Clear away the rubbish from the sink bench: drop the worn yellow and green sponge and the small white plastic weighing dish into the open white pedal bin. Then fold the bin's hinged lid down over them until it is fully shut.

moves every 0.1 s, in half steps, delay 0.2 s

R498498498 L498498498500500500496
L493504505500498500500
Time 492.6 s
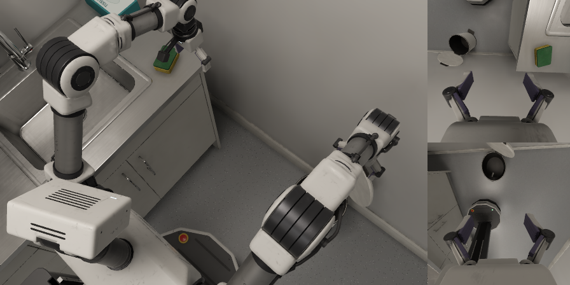C566 R565746339500600500575500434096e515662284 L458730417500600500425500566096e408652360

L485514518498496500500
L472526534498492502500
L463536546498490502500
L456544555498488502500
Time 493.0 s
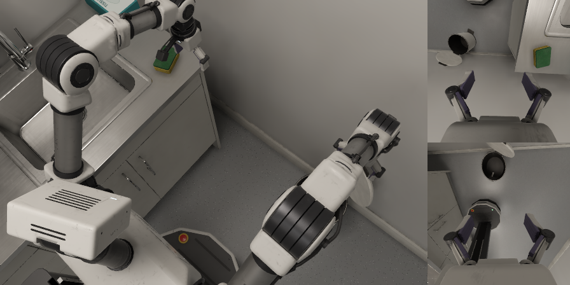C566 R565746338500600500575500434096e515662284 L455733421500600499423501564092e406653365

L450550562495486503500
L448552566497484504500
L448554564497484504500
L446552562498486502500
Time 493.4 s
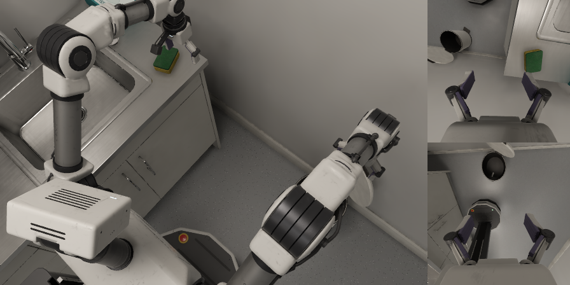C566 R565746339500600500575500434096e515662284 L445744435498600495417501556092e400661379

L446552564500486502500
L446552564499484504500
L446554562499484504500
L452548554502486502500
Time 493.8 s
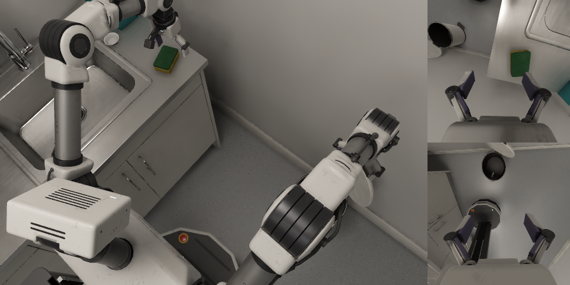C566 R565746339500600500575500434096e515662284 L434755449498600492411502546092e394671392

L459540546502488502500
L470528533502490502500
L478518522502494502500
L488510510502496500500
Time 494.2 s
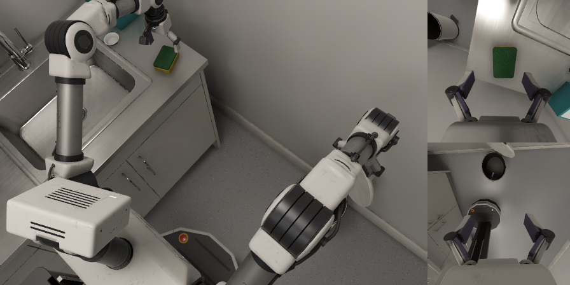C566 R565746339500600500575500434096e515662284 L425765459497600491407501538092e390680399

hold
L498498498
hold
hold
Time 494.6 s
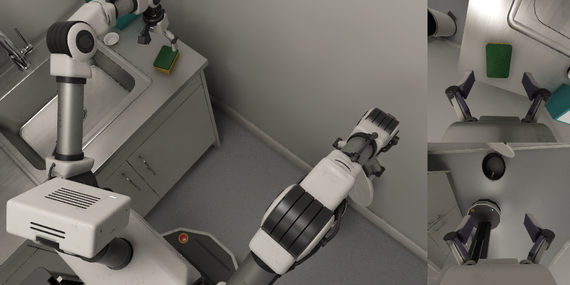C566 R565746339500600500575500434096e515662284 L423766461497600492407500536092e390682401

hold
hold
L501496494
L501494494
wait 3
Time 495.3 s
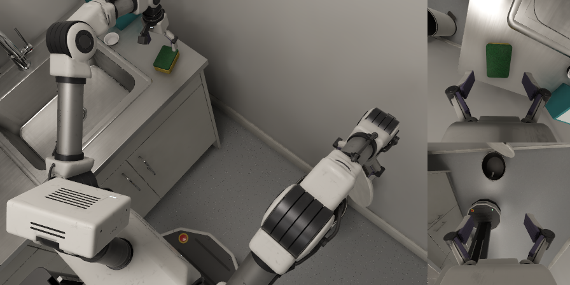C566 R565746339500600500575500434096e515662284 L423766461497600492407500536092e390681400

L501514496
L499532494
L499550494
L499556496500502500500
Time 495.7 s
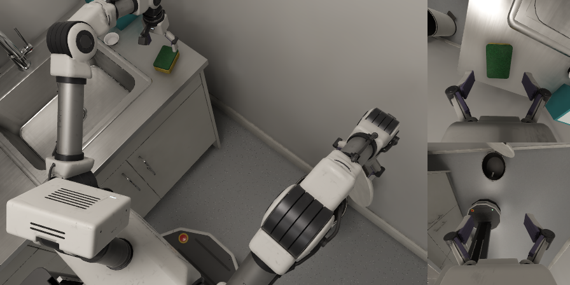C566 R565746339500600500575500434096e515662284 L424769460497600492407500536092e390683401

L499556494
L499548494
L501536496
L501524496
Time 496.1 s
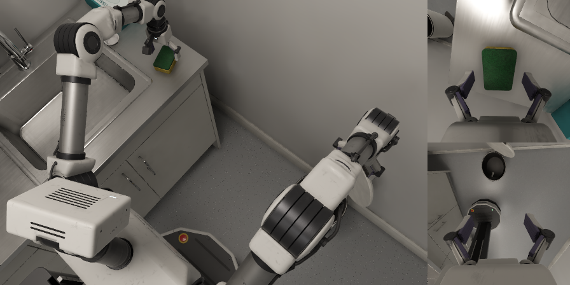C566 R565746339500600500575500434096e515662284 L423781460497600491407500537092e392688404

L501510496
hold
hold
L498496498500500500460
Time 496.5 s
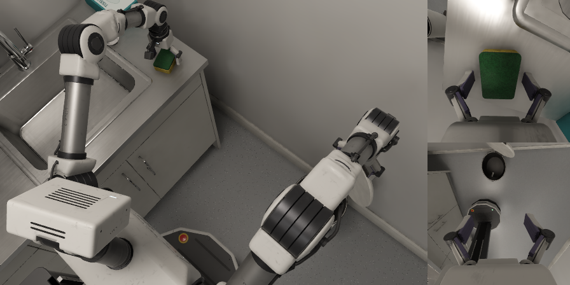C566 R565746339500600500575500434096e515662284 L424785460497600492407500537092e392689405

L498498498500500500460
L499498496500500500460
L501498496502500500470
hold
hold
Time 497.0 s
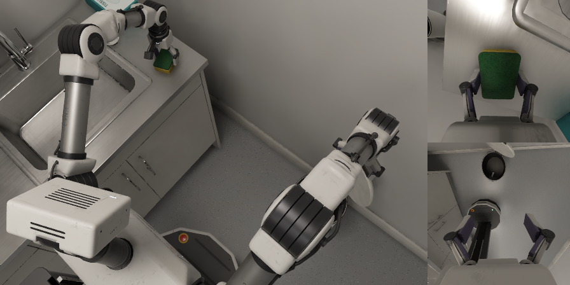C566 R565746339500600500575500434096e515662284 L423785460497600492407500537052e392689405

L498498498
L498488498500500500496
L500476498
L503460496
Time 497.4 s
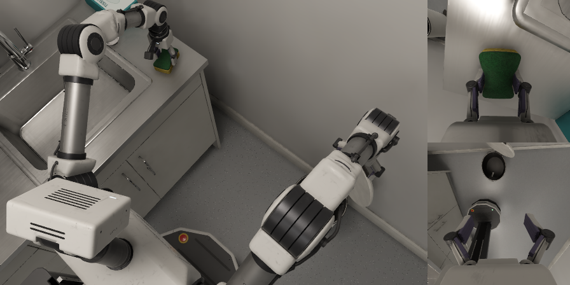C566 R565746339500600500575500434096e515662284 L423784460497600492407500537050e392689404

L505448493
L512442488
L518444481
L520454479
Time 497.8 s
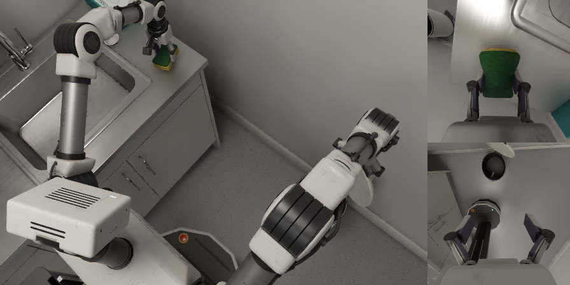C566 R565746339500600500575500434096e515662284 L424776460497600492407500537049e391684402

L518468481
L510482488
hold
hold
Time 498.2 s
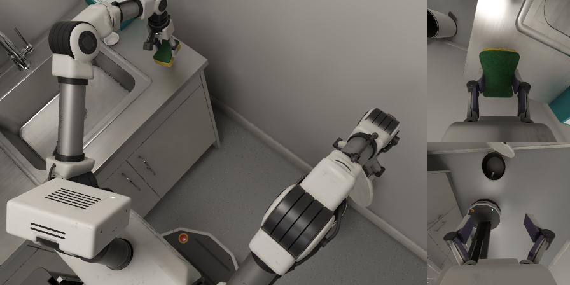C566 R565746339500600500575500434096e515662284 L428767456497600493407500537049e393679398

hold
hold
L517496487496496499500
L537496474492490497500
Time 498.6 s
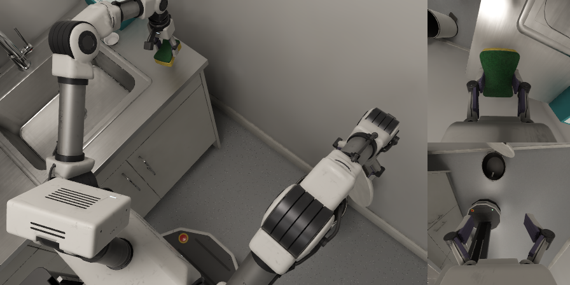C566 R565746339500600500575500434096e515662284 L428767456497600492407500537049e393679398

L558496460491484494500
L572496450487482494500
L583500442485478493500
L588504438483476491500
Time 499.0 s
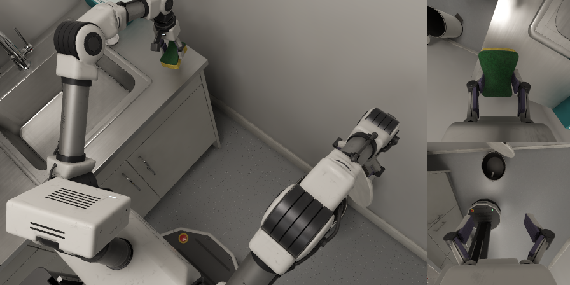C566 R565746339500600500575500434096e515662284 L438767450500599487404504529049e400679396

L590514439481476491500
L590522441481476491500
L587530442481476491500
L585536442481474491500
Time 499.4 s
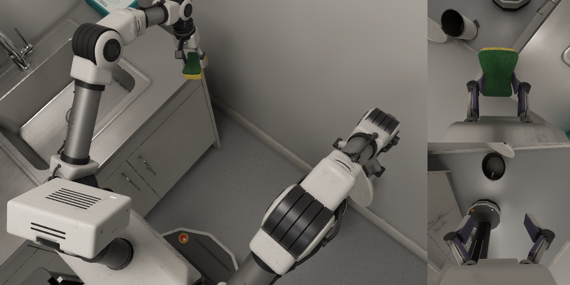C566 R565746339500600500575500434096e515662284 L457769438508597475401511512049e413681393

L585542444481474493500
L583546444479476492500
L581550445479476490500
L580552447481476491500
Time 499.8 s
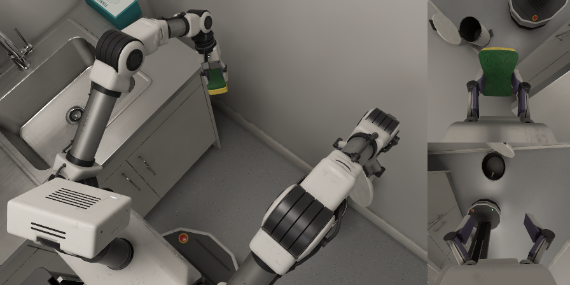C566 R565746339500600500575500434096e515662284 L475778427518592465402516492049e425688391

L578554447481476493500
L577556447481474493500
L578556447481474493500
L576556449483476493500
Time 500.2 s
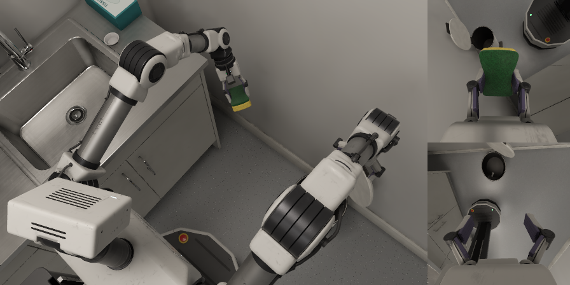C566 R565746339500600500575500434096e515662284 L493789416529585456405518473049e436699389

L574558448483476491500
L574560448481474491500
L574558450481474493500
L572560450481474493500
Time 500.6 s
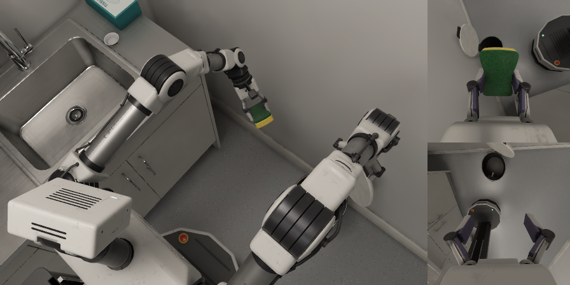C566 R565746339500600500575500434096e515662284 L509802405541578452413517454049e445711386

L572562448483474491500
L573562446483474491500
L570560447483472491500
L571560446483472491500
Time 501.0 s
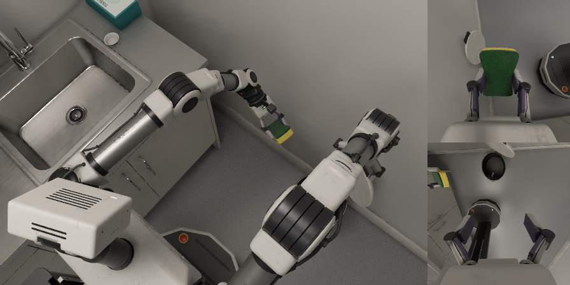C566 R565746339500600500575500434096e515662284 L525815394553569450423513437049e452727381

L569560445483472491500
L567560445483472491500
L567560443484470489500
L565558442484468489500
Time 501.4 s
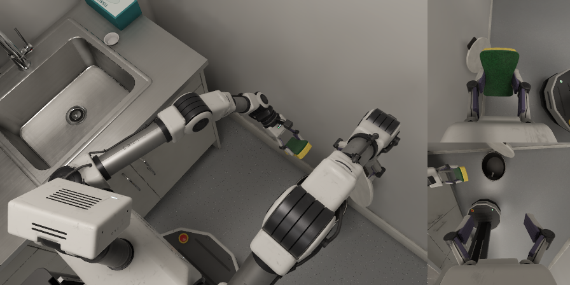C566 R565746338500600500575500434096e515662284 L541828383565560453437508422049e457745374

L554550449485470491500
L542542457489474492500
L530528467493480493500
L518518477495484493500
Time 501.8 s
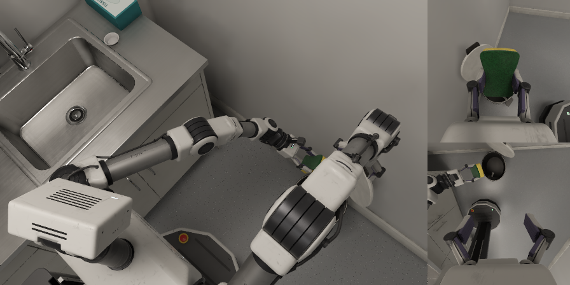C566 R565746338500600500575500434096e515662284 L554840371577551462455501411049e458763364

L506508489
hold
hold
hold
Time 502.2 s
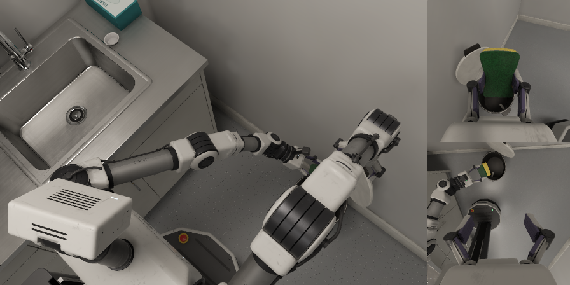C566 R565746338500600500575500434096e515662284 L559844367582547467463500407049e457769360

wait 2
R496500499
R496506499e505514507 L494502499e498514500
R496514499e505524505 L494512499e498522500
R498522500e505532505 L494522497e498530500
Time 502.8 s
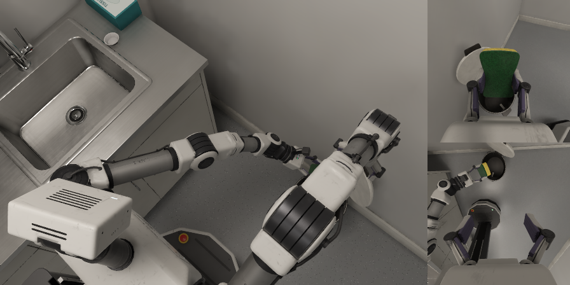C566 R565747338500600500575500434096e515662284 L559844368582547467463500407049e457770360

R498528500e505538505 L496526497e498538500
R496536499e505544507 L496534497e496546499
R496544499e505550507 L494542499e494558497
R496550499e507552507 L494548499e489574494
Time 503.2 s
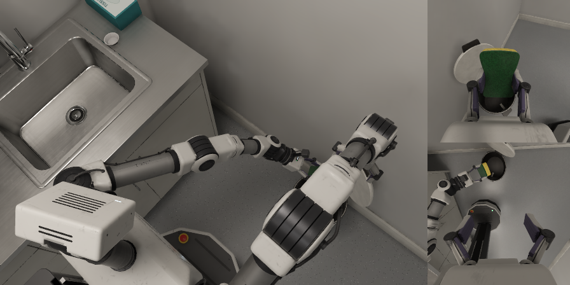C566 R565753338500600500575500434096e515669284 L559851367582547467463500407049e457777360

R496550499e507552507 L494548499e487576492
R498544500e505550507 L494542499e493560495
R498538500e505548505 L494536499e498546500
R496538499e503548505 L494536497e498544500
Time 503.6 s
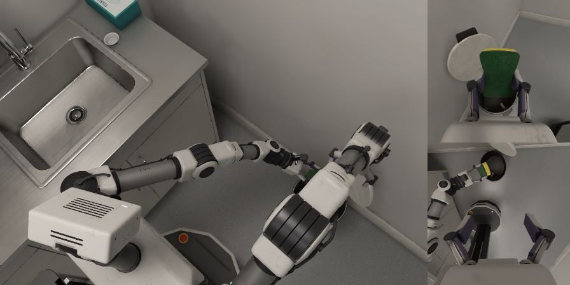C566 R565764338500600500575500434096e516679284 L559862368582547467463500407049e455790359

R496540499e503548505 L496536497e498548498
R496542501e505550507 L496538499e496552497
R498538500e505548505 L494536499e500542502
R498540500e505548505 L492540497e498546500
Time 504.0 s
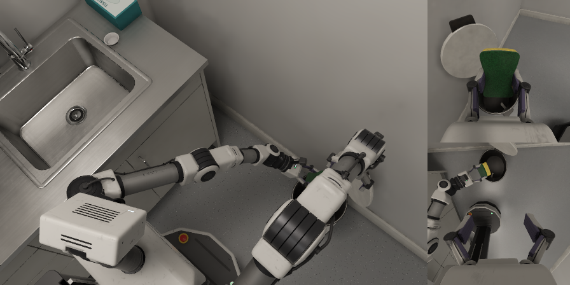C566 R565773338500600500575500434096e516688284 L559871368582547467463500407049e455799359

R498538500e505548505 L494536497e498546500
R496538499e503546505 L494534499e500542500
R496536499e503546505 L494534499e500540500
R496536499e503546505 L496534499e500542500
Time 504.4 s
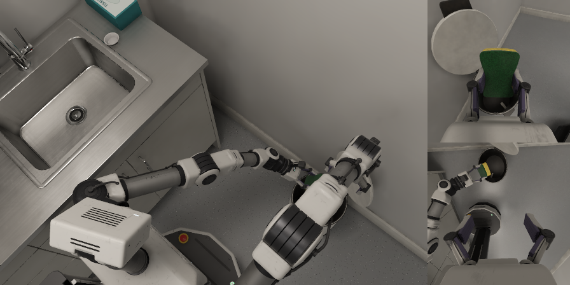C566 R565782338500600500575500434096e516697284 L558880368582547467463500407049e455808359

R498540500e505548505 L496538497e498548500
R498544500e505550505 L494540497e496552497
R498542500e505548505 L494538499e496548499
R496538499e503546505 L494534499e500540502
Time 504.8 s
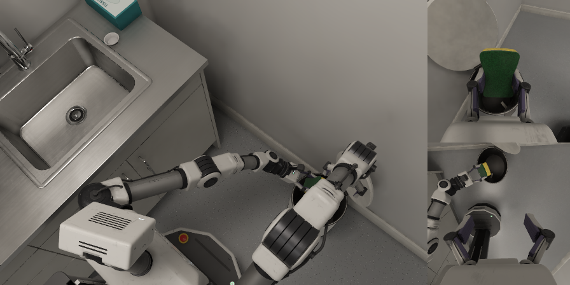C566 R565791338500600500575500434096e516706284 L559889367582547467463500407049e455817359

R496536499e503546505 L494536497e498546500
R496536499e503546505 L496536497e500542500
R498540500e503550505 L496538499e498548500
R498542500e505550505 L496538499e498546500
